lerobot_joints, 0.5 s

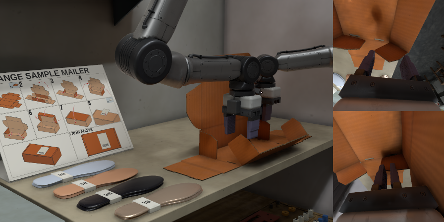R joints 7 34 -55 106 24 -82 -49, 292 -168 886, 1 0 -100, 97 24 1, 12. L joints 8 31 -85 118 11 -87 9, 124 78 902, 0 0 -100, -97 -24 0, 64. Torso joints 596. Base. Camera -761 857 1193, 84 -51 -20, -52 -85 -1
{"right_j1.pos": 6.6, "right_j2.pos": 33.6, "right_j3.pos": -54.8, "right_j4.pos": 106.0, "right_j5.pos": 24.2, "right_j6.pos": -81.6, "right_j7.pos": -49.4, "right_grip.pos": 13, "left_j1.pos": 8.1, "left_j2.pos": 30.9, "left_j3.pos": -84.8, "left_j4.pos": 117.5, "left_j5.pos": 10.6, "left_j6.pos": -87.4, "left_j7.pos": 9.2, "left_grip.pos": 68, "t1.pos": 596.4, "forward.pos": 0.0, "left.pos": 0.0, "turn_left.pos": 0.0}

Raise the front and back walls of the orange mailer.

{"right_j1.pos": 6.7, "right_j2.pos": 33.3, "right_j3.pos": -54.9, "right_j4.pos": 105.2, "right_j5.pos": 24.4, "right_j6.pos": -81.4, "right_j7.pos": -49.7, "right_grip.pos": 13, "left_j1.pos": 10.4, "left_j2.pos": 31.5, "left_j3.pos": -82.8, "left_j4.pos": 115.6, "left_j5.pos": 14.1, "left_j6.pos": -85.7, "left_j7.pos": 6.8, "left_grip.pos": 68, "t1.pos": 595.9, "forward.pos": 0.0, "left.pos": 0.1, "turn_left.pos": 0.0}
